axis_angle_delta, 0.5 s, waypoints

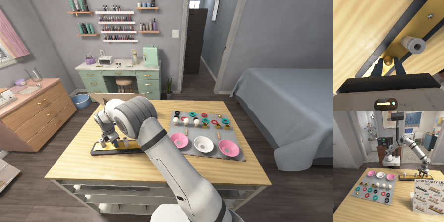R 469 490 866, 0 -1 -100, -63 -77 1, 32. Base. Camera 9 153 1514, 78 2 -63, 3 -100 0

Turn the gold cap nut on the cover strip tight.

position: 0.1 0.0 0.0; rotation: 0.00 0.01 1.00 64.7
base: 0.0 0.0 0.1
